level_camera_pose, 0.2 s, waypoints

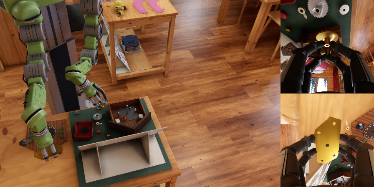R -383 1057 647, 0 100 0, -54 0 84, 51, tips 19 -33 146, 18 34 146, -18 34 146, -18 -34 146. L -180 1149 1038, 57 82 -4, 5 1 100, 8, tips 18 11 147, 18 -13 147, -18 -5 145, -18 6 145. Base. Camera 1277, 2 72 69, 100 -3 0
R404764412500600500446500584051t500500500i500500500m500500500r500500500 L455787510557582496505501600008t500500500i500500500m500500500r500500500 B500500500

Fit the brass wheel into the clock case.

R404764412500600500446500584036t500515497i500475493m500476493r500524493 L472785512556582515476499597000t500489495i500515493m500512494r500488494
